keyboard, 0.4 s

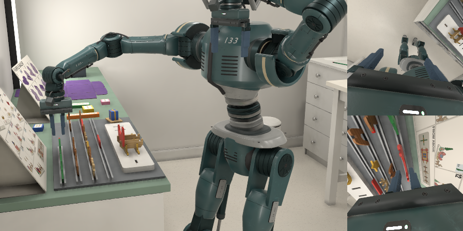R -427 514 1611, 1 100 0, -97 0 -25, 22. L 160 189 1352, 0 100 0, -62 0 78, 110. Base. Camera 620, 0 27 96, 100 1 0

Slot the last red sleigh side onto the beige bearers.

R> f50
